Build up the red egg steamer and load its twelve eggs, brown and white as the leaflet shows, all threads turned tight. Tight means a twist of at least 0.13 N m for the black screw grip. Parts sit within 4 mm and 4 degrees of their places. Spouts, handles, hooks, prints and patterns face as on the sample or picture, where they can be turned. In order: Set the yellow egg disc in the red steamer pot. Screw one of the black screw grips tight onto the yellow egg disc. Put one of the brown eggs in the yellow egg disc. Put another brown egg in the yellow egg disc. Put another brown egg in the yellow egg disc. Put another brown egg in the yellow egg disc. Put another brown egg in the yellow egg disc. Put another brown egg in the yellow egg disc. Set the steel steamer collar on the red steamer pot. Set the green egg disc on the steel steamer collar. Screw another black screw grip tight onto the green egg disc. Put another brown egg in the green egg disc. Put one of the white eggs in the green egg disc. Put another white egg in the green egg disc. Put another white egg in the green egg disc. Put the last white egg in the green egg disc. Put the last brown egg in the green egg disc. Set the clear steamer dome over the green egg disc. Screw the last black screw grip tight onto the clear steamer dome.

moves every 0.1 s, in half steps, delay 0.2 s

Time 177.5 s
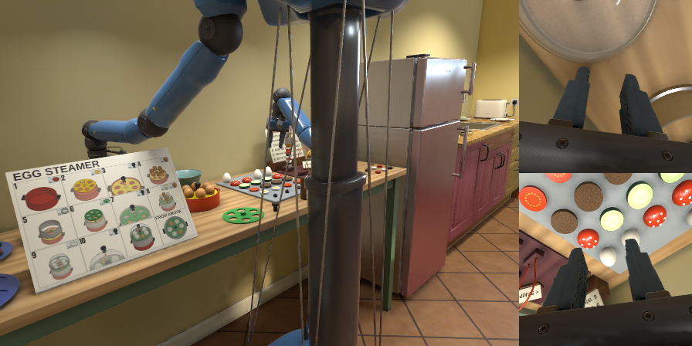C515 R513567614484596525402489481042e557557544 L345591545500600500500500400034e414523506

R489502491498500499492
R472506479498498499500
R447512465496496498500
R429516451494494498500
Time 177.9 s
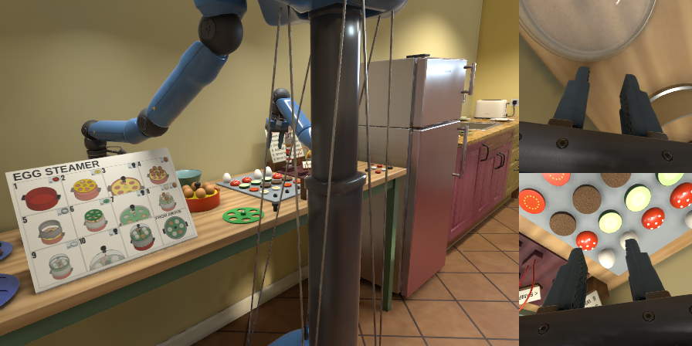C515 R511568613485596524402489481042e556557544 L345590545500600500500500400034e414523506

R419516444494494498500
R416518443494494498500
R414518442493492497500
R414518442493492497500
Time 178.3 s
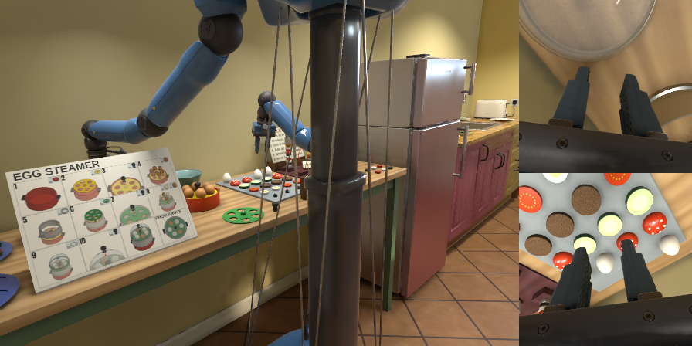C515 R495571602486597520403491477034e554557545 L345590545500600500500500400034e414523506

R416518443493494497500
R416518443491494496500
R414518442491494496500
R414518442492492494500
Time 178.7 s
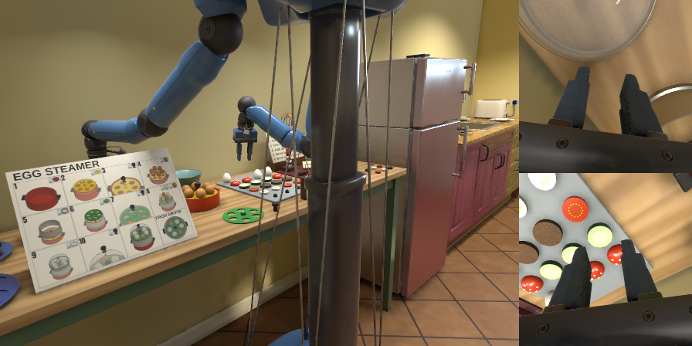C515 R478575591488598516404493473034e546556547 L345590545500600500500500400034e414523506

R416518443490492492500
R416516443490494494500
R416516443492494494500
R416518443493492495500
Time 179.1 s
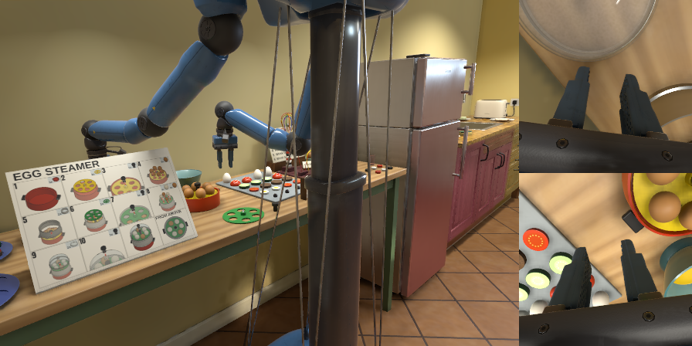C515 R459580578493599509405496468034e533553549 L345590545500600500500500400034e414523506

R417520446493492495500
R423520450493494497500
R446520464494496498500
R470518479496496498500
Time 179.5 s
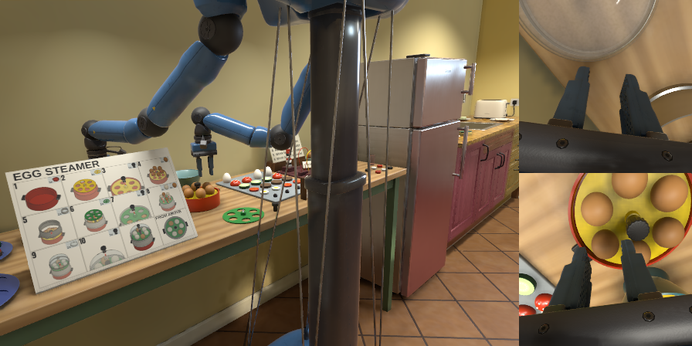C515 R440584565498600503407500464034e517547549 L345590545500600500500500400034e414523506

R486510492
hold
R502500501
hold
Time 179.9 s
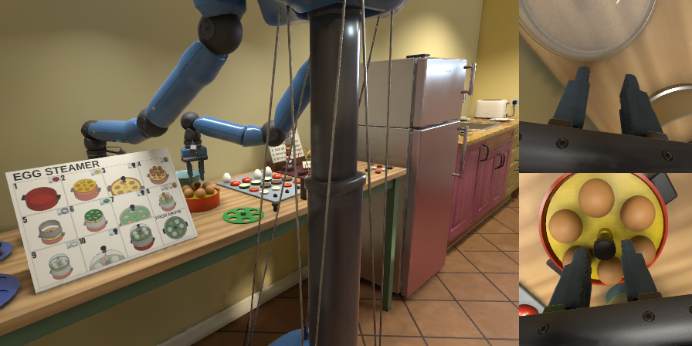C515 R432588559500600500408500461034e510543548 L345591545500600500500500400034e414523506

R500502500
R500510500
R500518500
R503522499
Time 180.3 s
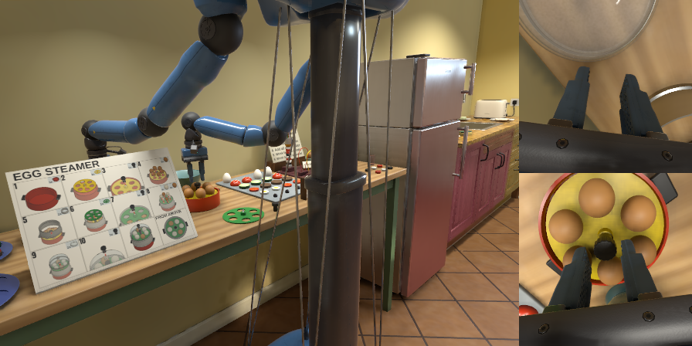C515 R432588559500600500408500461034e510543548 L345590545500600500500500400034e414523506

R503520499
hold
R500502500
R500500500500500500466
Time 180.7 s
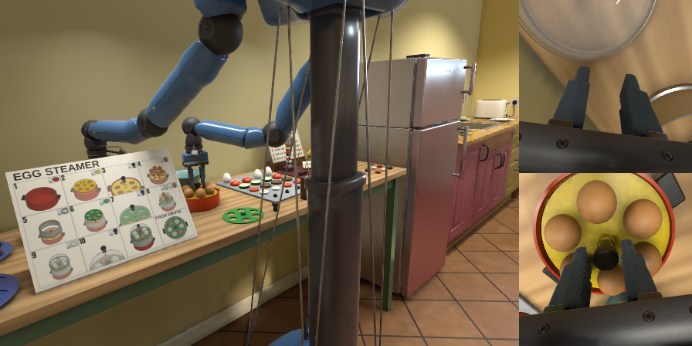C515 R432593559500600500408500461034e511543548 L345590545500600500500500400034e414523506

hold
hold
hold
hold
hold
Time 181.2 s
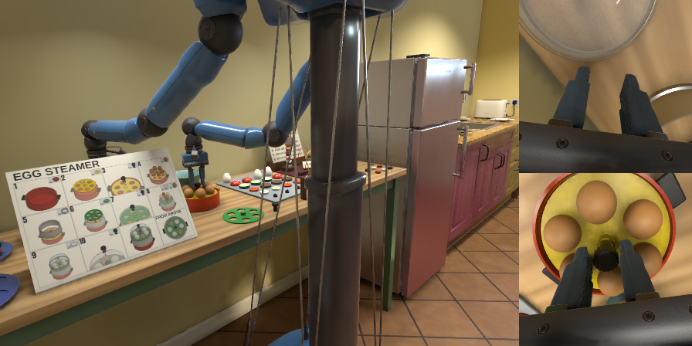C515 R432593559500600500408500461025e511543548 L345590545500600500500500400034e414523506

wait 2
R500496500
hold
R502496501500502500500
R504496502500506500500
R502500501
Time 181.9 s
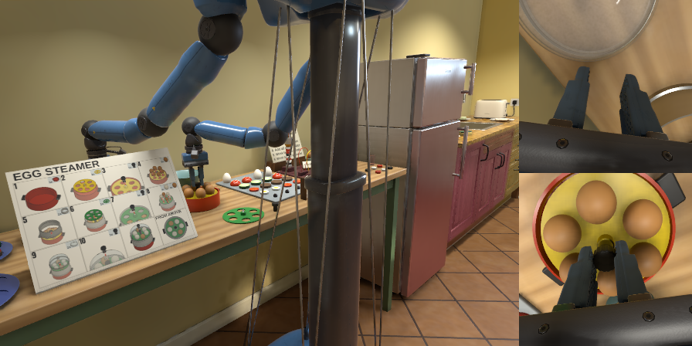C515 R432593559500600500408500461023e511543548 L345590545500600500500500400034e414523506

R500502500500500500511
hold
hold
hold
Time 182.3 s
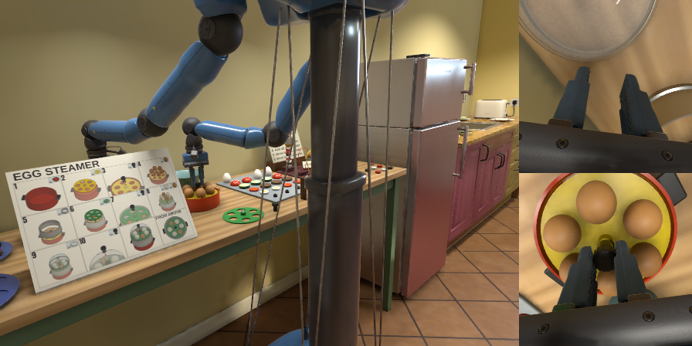C515 R433593560500600500407500463023e511543548 L345590545500600500500500400034e414523506

hold
hold
R501486503500502500510
R501472509
R499464532500502500500
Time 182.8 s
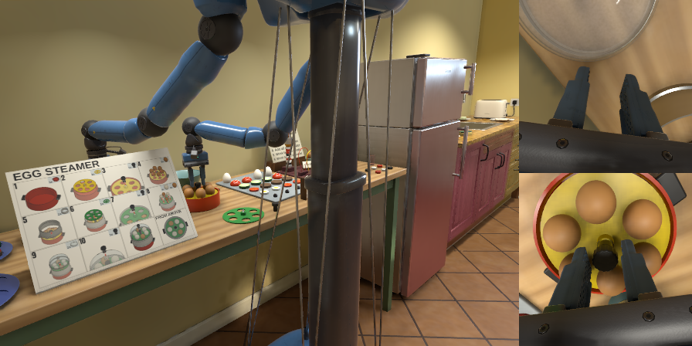C515 R433593560500600500407500463034e511543548 L345590545500600500500500400034e414523506

R500466552500502500500
R499476549500502500500 L500500500
R499490534500502500500
R501496518
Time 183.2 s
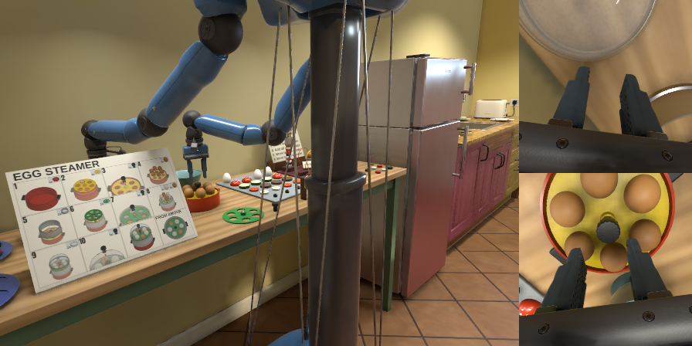C515 R432587565500600500406500465044e510542551 L345590545500600500500500400034e414523506

hold
R500500500
hold
R500498500500498500500
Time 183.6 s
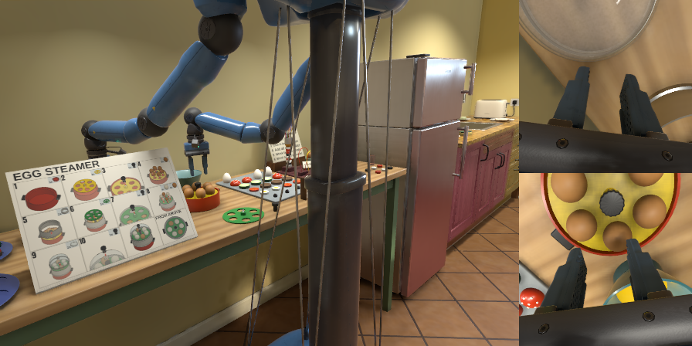C515 R432585571500600500406500466044e509541553 L345591545500600500500500400034e414523506

R498496499500486500500
R496492500500468500500
R496492500500446500500
R496496498500428500500
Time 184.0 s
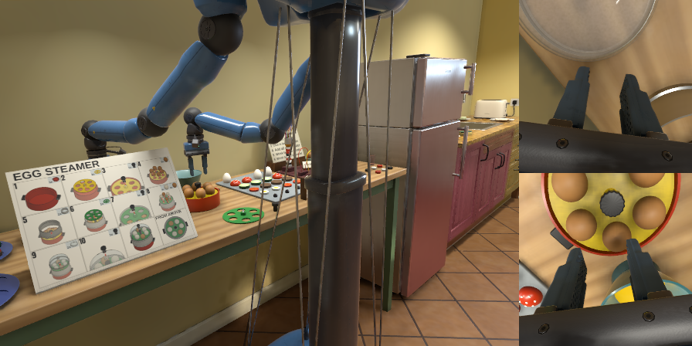C515 R432584571500600500408500461044e508541553 L345590545500600500500500400034e414523506

R494498498500420500500
R494498500500418500500
R494498500500418500500
R496500500500418500500
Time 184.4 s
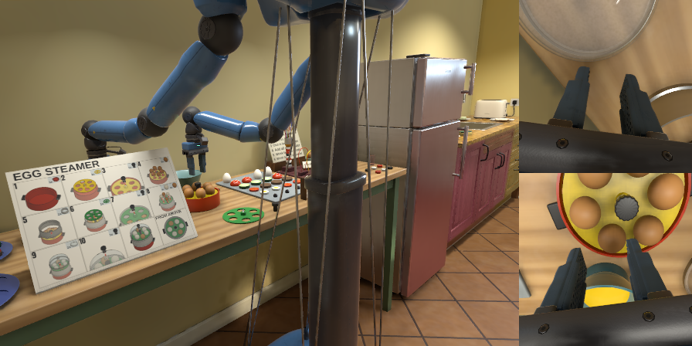C515 R431583571500600500432500426044e507540553 L345590545500600500500500400034e414523506

R496502500500418500500
R496504498500420500500
R496512498500430500500
R494520500500444500500
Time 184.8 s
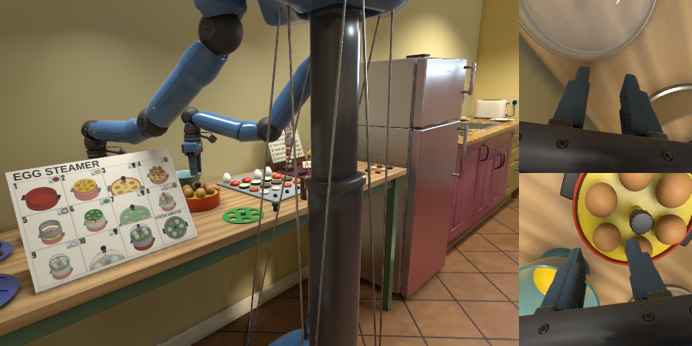C515 R430584571500600500497500400044e506539553 L345591545500600500500500400034e414523506

R496528500500466500500
R498530499
R500520500
hold
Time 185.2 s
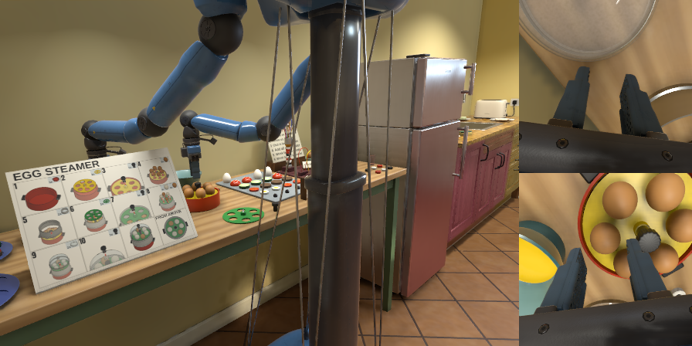C515 R428587571500600500537500407044e505539553 L345590545500600500500500400034e414523506

hold
hold
hold
R502508501493500506500
R502516501487500510500
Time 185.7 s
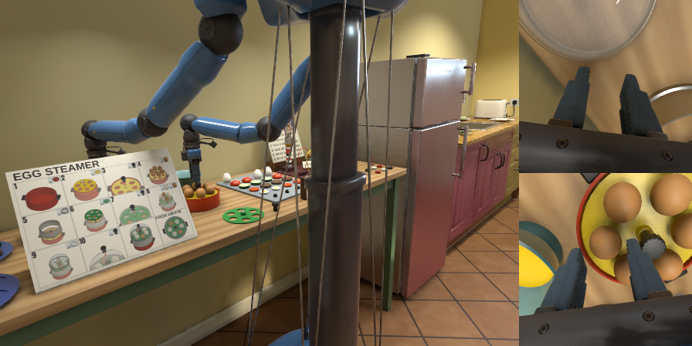C515 R428590571500600500539500408044e506539553 L345590545500600500500500400034e414523506

R502526501491500507500
R500532500
R499530497
R499520497500500500500
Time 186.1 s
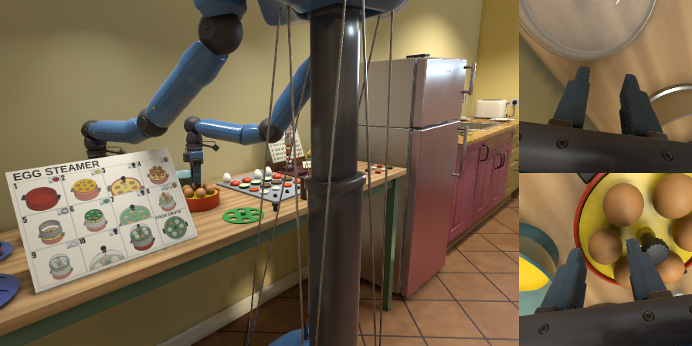C515 R428593571496600494539496408044e508540554 L345591545500600500500500400034e414523506

hold
R500502500
R500500500500500500489
hold
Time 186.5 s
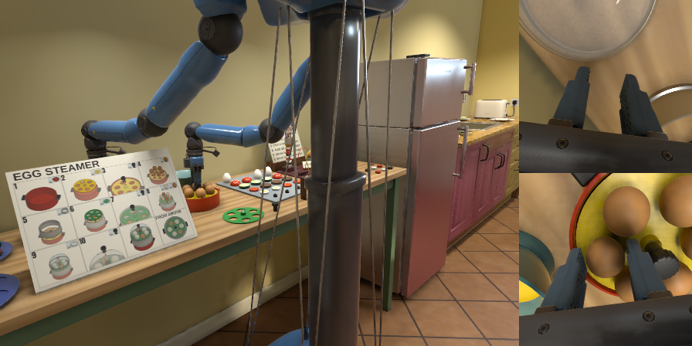C515 R428599571496600493539496408044e508540554 L345591545500600500500500400034e414523506

hold
hold
hold
hold
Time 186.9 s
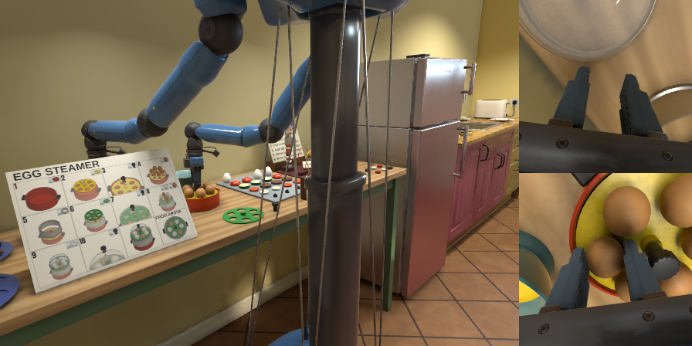C515 R428599571496600493539495408038e508540554 L345590545500600500500500400034e414523506

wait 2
R500498500
R500496500498500499500
R500494500495502491500
R500496500494504484500
R500502500496502488500
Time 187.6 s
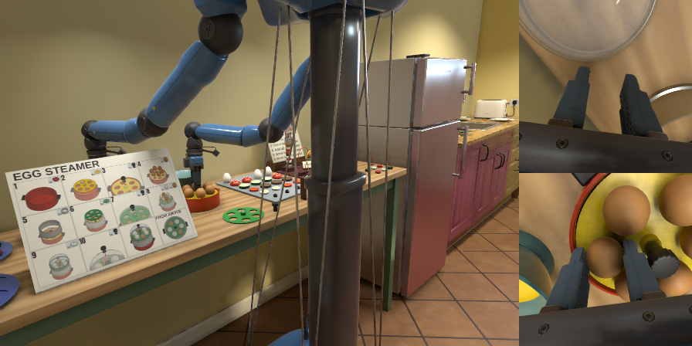C515 R428599571497600492539494408038e508540554 L345590545500600500500500400034e414523506

R500506500498500495510
R500504500500500500504
hold
hold
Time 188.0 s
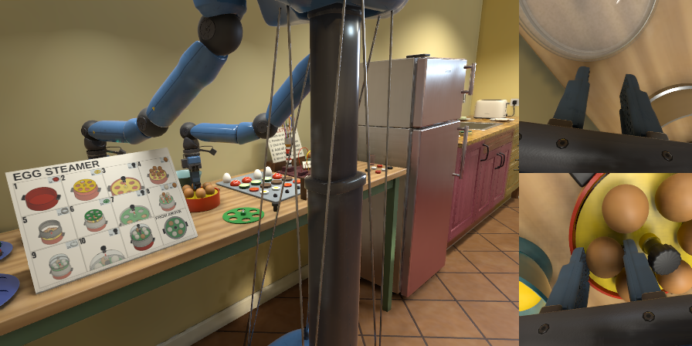C515 R428599571504599489537489408038e503536556 L345591545500600500500500400034e414523506

hold
hold
hold
hold
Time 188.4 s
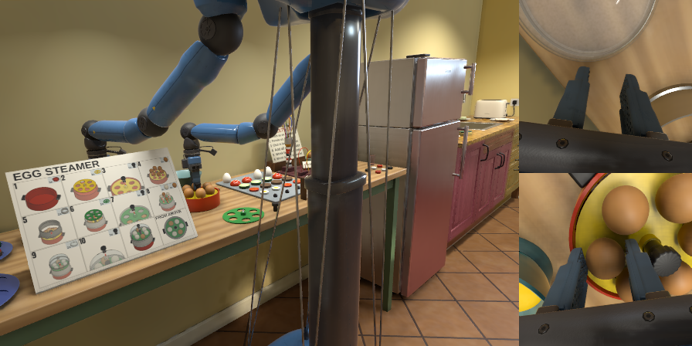C515 R428599571504599490537489408042e503536556 L345590545500600500500500400034e414523506

R501494498498500499500
R500488500
R499484502498500499500
R502480501
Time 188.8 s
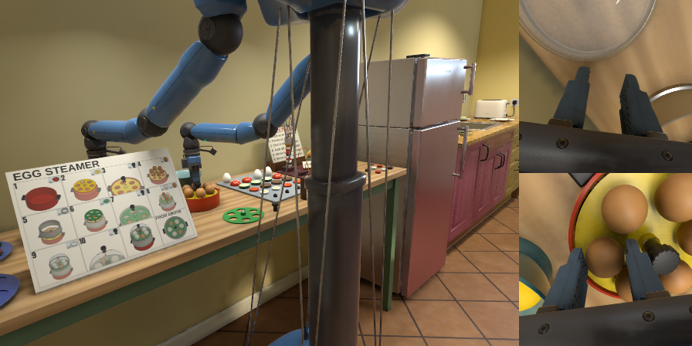C515 R428598571504599489537488408042e503536556 L345590545500600500500500400034e414523506

R502472501
R500464500
R500460500
R500460500
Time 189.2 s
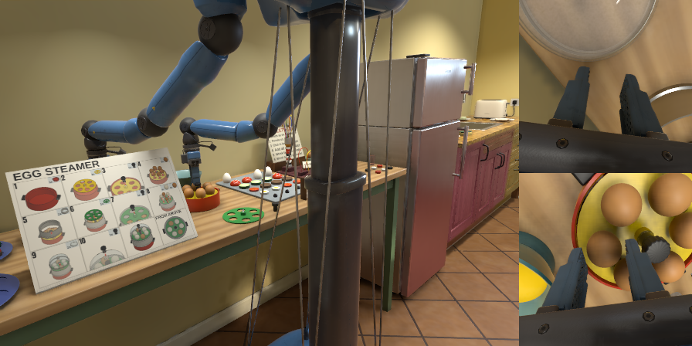C515 R428593571504599489537488408042e503536556 L345591545500600500500500400034e414523506

R500470500
R500480500
hold
hold
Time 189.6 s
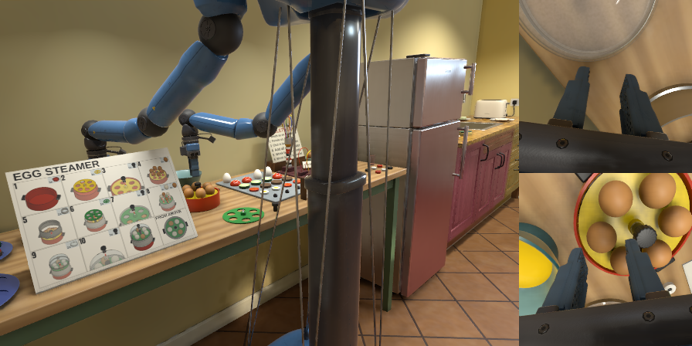C515 R428586571504599489537488408042e502535556 L345590545500600500500500400034e414523506

hold
R515496506500500500505
R531492515
R555490525502498501500
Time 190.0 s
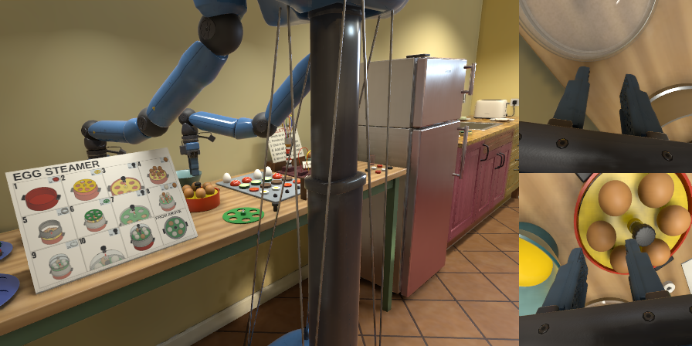C515 R428585571504599489537488408042e502535556 L345591545500600500500500400034e414523506

R576484536505498504500
R586482543507498509500
R586482543508498516500
R586484543512500518500
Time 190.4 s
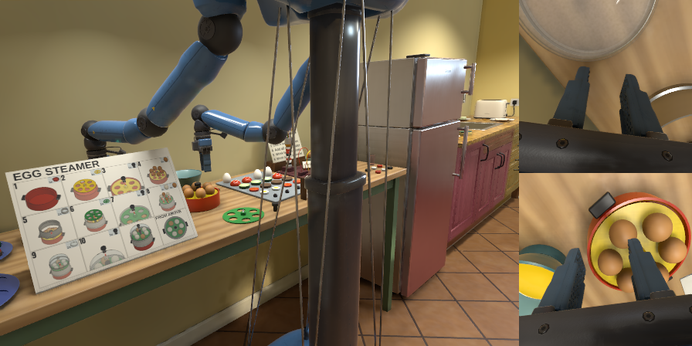C515 R442582578502600491538491408047e511542557 L345591545500600500500500400034e414523506

R588484543513500516500
R588482543514498514500
R588482543513498510500
R590482544512500507500
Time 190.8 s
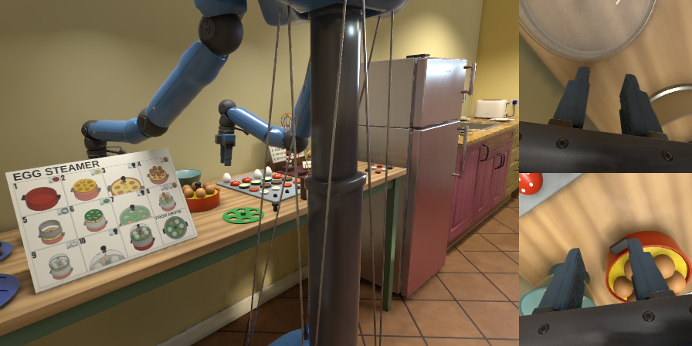C515 R461578588488599500539504408047e531551555 L345590545500600500500500400034e414523506

R589482546513500505500
R589482546514500504500
R589482546514500502500
R591482547513500499500
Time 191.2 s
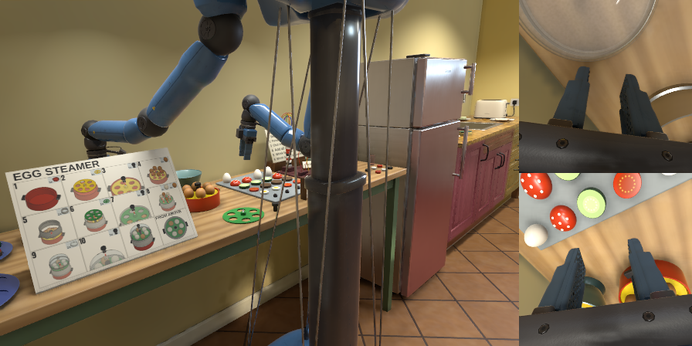C515 R481574598482598509539516409047e545555550 L345590545500600500500500400034e414523506

R592482545514500497500
R588484543513500495500
R582484543511500494500
R562488533508500497500
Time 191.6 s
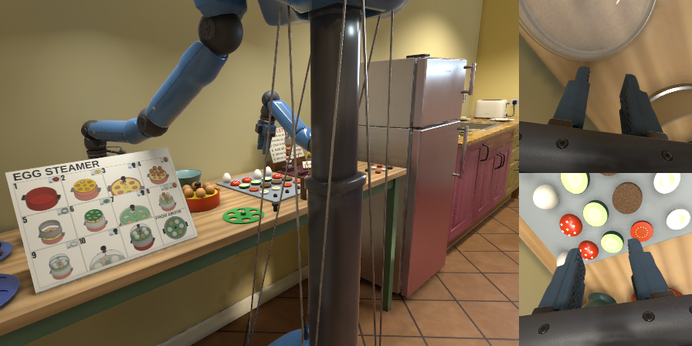C515 R499570606481597518539524411047e554557546 L345590545500600500500500400034e414523506

R539492521505500498500
R517496511503500497500
hold
R500500500
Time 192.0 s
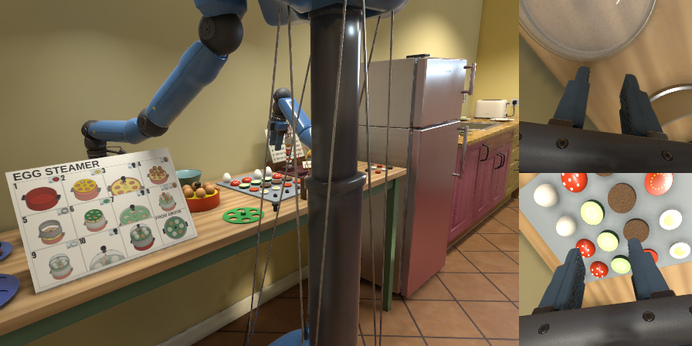C515 R513567614484596524540529413047e557557544 L345590545500600500500500400034e414523506

hold
B501501500
B501508500
B500519500
B500531500
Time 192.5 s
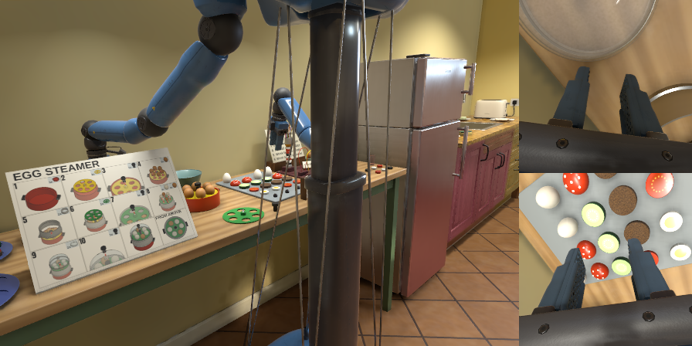C515 R513567614484596524540529413047e557557544 L345590545500600500500500400034e414523506

B501540500
B501546499
B501548499
B501545499
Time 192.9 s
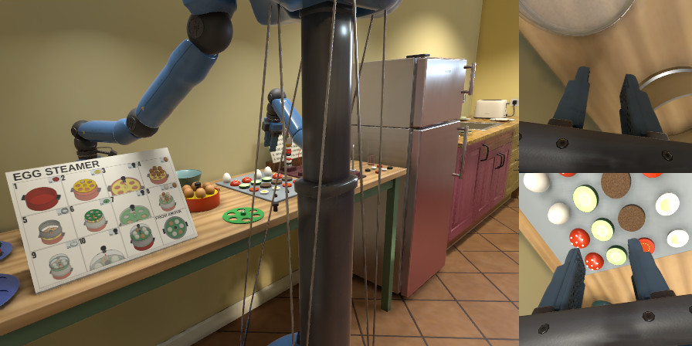C515 R507568609484596524540529413047e547557536 L338590540500600500500500400034e405523499

B500537500
B500526500
B500514500
hold
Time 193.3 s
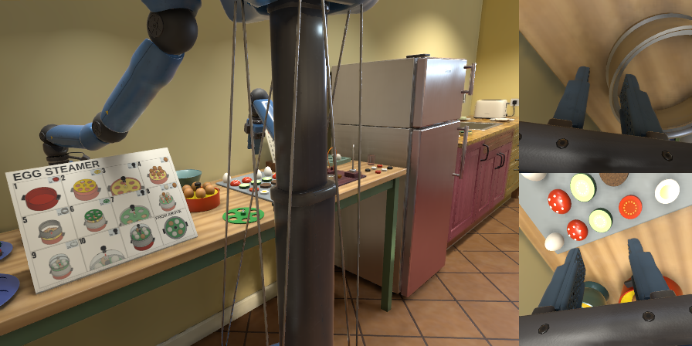C515 R487567593485596525540529413047e532557523 L319591525501600500500500400034e389523486

hold
hold
hold
hold
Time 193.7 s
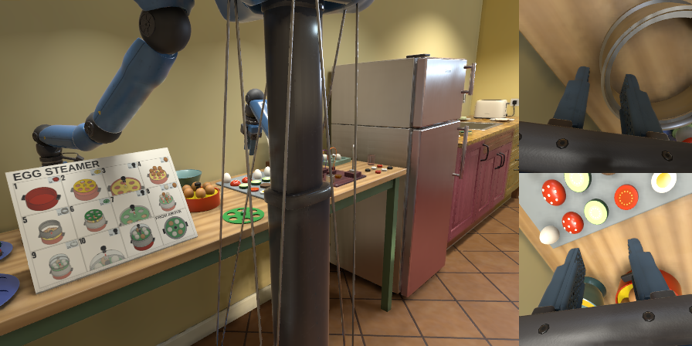C515 R485567591485596525540529413047e529557521 L317591523500600500500500400034e386523484

hold
L498514495500502500500 B500500500
L500528494500506500500
L503534497
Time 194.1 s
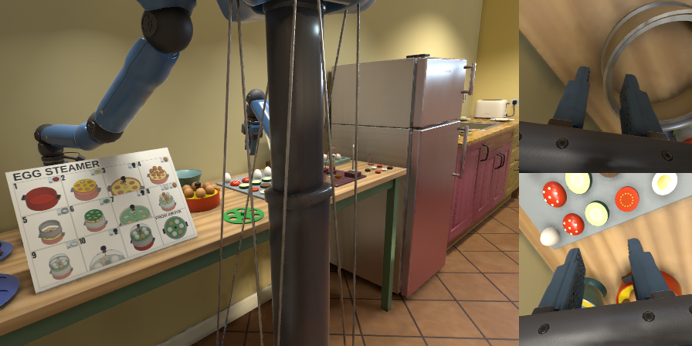C515 R485567591484596524540529413047e529557521 L317591523500600500500500400034e386523484

L502536501
L498534499
L496526498
L499514497
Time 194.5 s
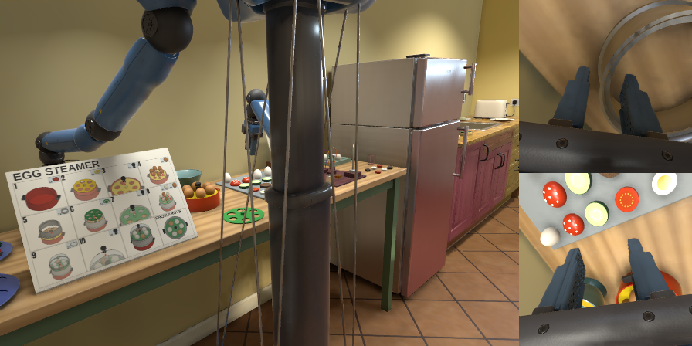C515 R486567592484596524540529413047e529557521 L318598523500600500498500400034e385522484

hold
L502498501500502500466
L502498501
hold
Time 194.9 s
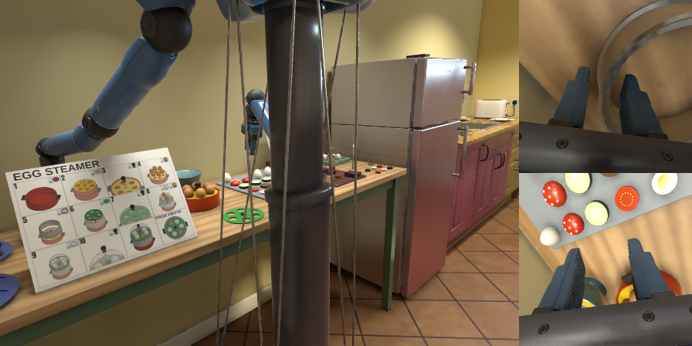C515 R485567591485596525540529413047e529557521 L317602522500600500498500400034e384520485

hold
hold
hold
hold
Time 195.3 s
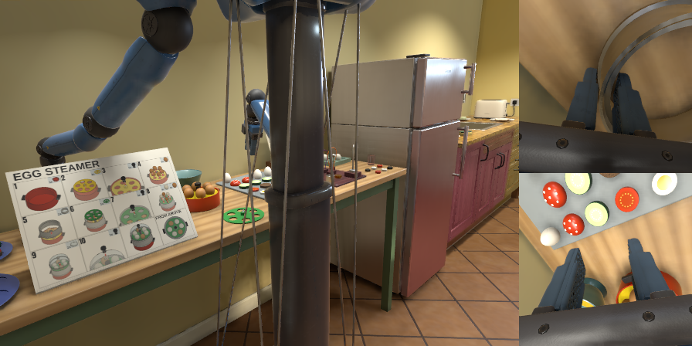C515 R486567591484596524540529413047e529557521 L317602522500600500497500400013e384520485

hold
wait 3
L503500499
hold
hold
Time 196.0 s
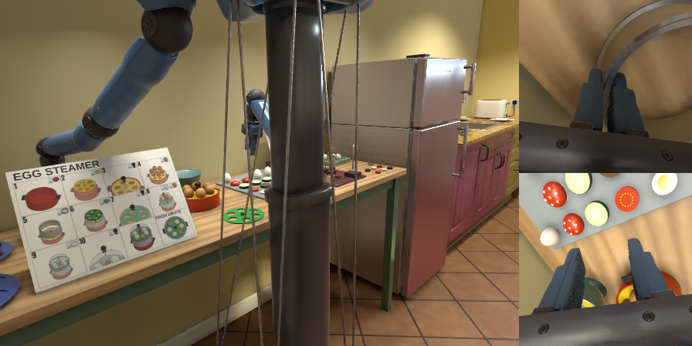C515 R486567591484596524540529413047e529557521 L317602522500600500497500400012e384520485

hold
L500482500
L500458500
L501424498
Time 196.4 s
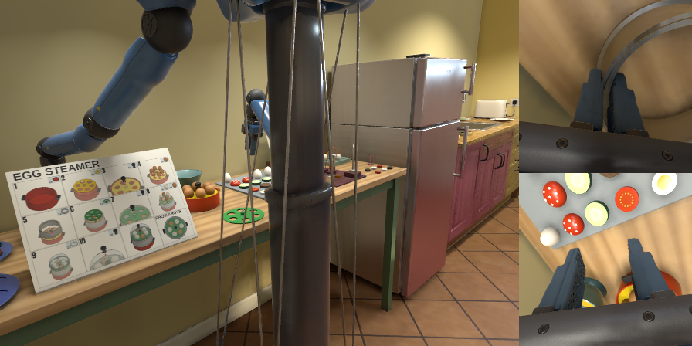C515 R486567591484596525540529413047e529557521 L318602522500600500497500400012e384520485

L502398496
L504388495
L507392494
L507418494
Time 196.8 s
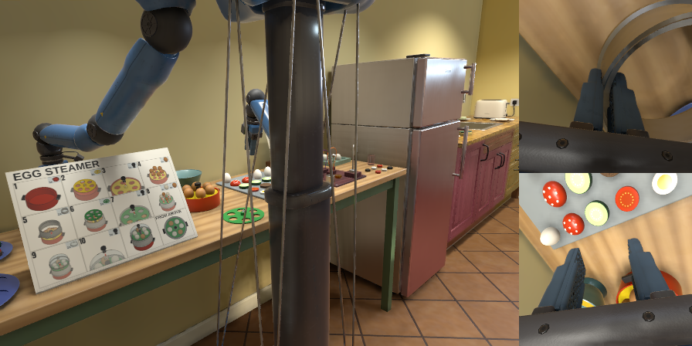C515 R486567591485596524540529413047e529557521 L318586522500600501497501400012e387525483

L502446494
L502472496
hold
hold
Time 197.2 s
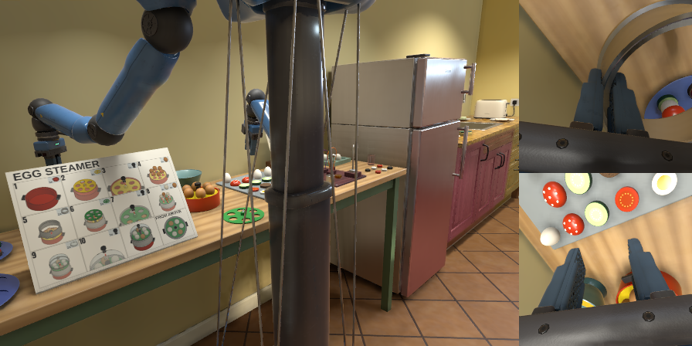C515 R486567591484596524540529413047e529557521 L319568521500600500497500400012e387525483

L500498500
B500497500
B500492500
B500487500
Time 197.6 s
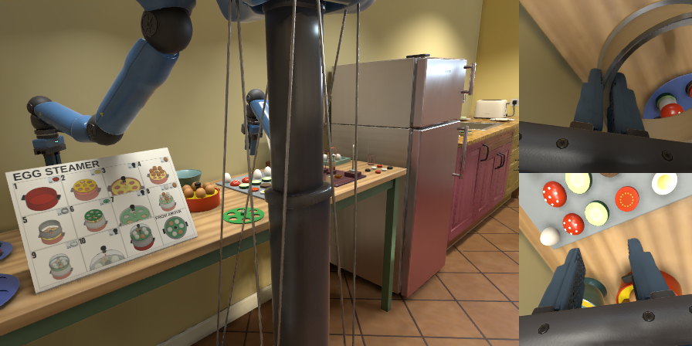C515 R486567591485596525540529413047e529557521 L319567521501600500497500400012e387525483

B500482500
B500476500
B500471500
B499467500
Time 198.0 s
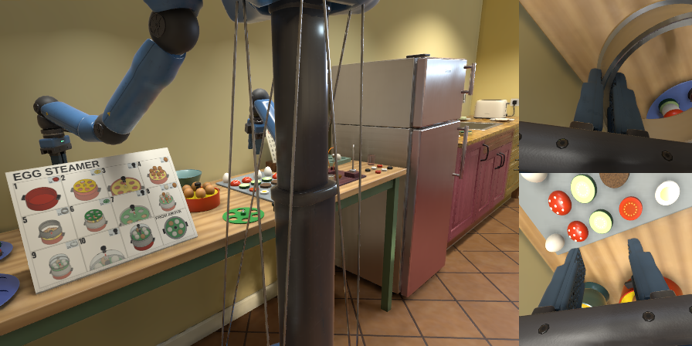C515 R489567594485596525540529413047e533557525 L322567524501600501497501400012e391525486

B499462500
B500458501
B500455501
B500451500
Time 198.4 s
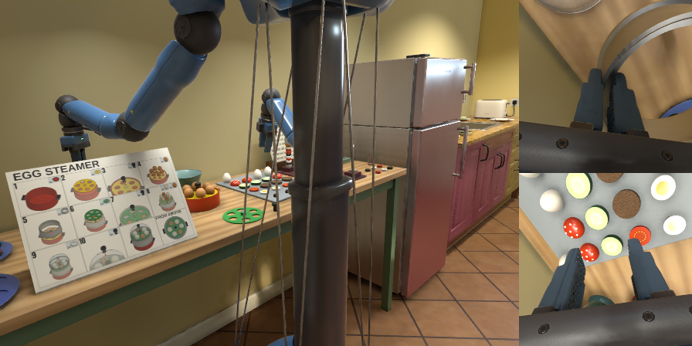C515 R503567605485596525540529413047e545557534 L336567535501600501497501400012e403525495

B500447500
B500444501
B499442501
B499440500
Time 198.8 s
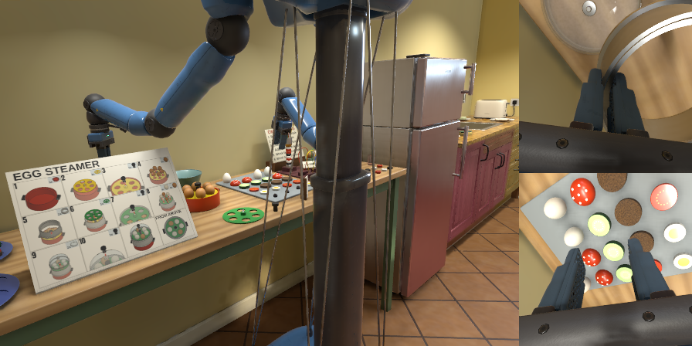C515 R520567620485596525540529413047e561557548 L353567549501600500497501400012e419525509

B499438500
B500437500
B500436501
B500436501
